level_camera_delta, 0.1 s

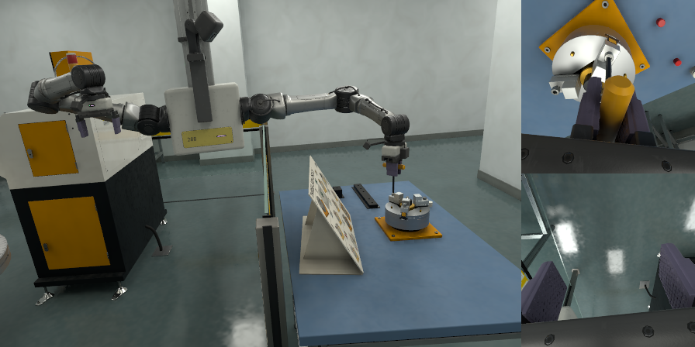R -538 165 1126, 0 100 0, -99 0 -11, 94. L 457 420 1226, 0 100 -1, 70 0 71, 17. Base. Camera 628, -3 30 95, 100 9 0

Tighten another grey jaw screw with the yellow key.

R500500500 L501500500500441500491 B500500500
